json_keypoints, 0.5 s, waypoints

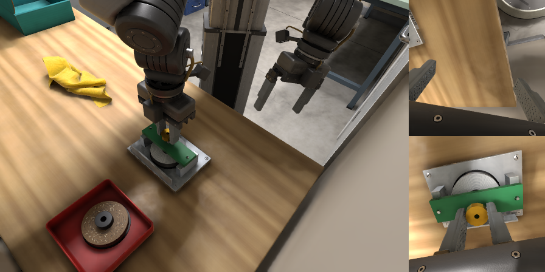R 387 -200 87, 0 0 -100, 65 76 0, 28. L 318 59 117, 18 -24 -95, -26 92 -28, 110. Camera 746 -163 514, -64 8 -77, 3 100 8
{"right": {"points": [386.7, -199.9, 206.6, 370.8, -218.3, 86.6, 402.3, -181.9, 86.5]}, "left": {"points": [296.4, 87.3, 231.8, 301.8, 118.6, 99.1, 335.2, -1.6, 135.8]}}

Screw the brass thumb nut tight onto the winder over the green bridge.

{"right": {"points": [386.3, -199.5, 191.8, 379.7, -207.2, 71.8, 392.8, -192.0, 71.7]}}
